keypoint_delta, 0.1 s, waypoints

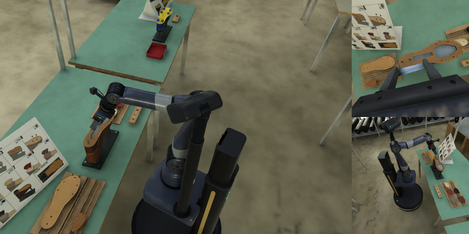R -274 1016 931, -46 88 11, 24 0 97, 63. Base. Camera 1318, 6 72 69, 100 -8 0

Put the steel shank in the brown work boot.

R490530539501501506499499498 B500500500
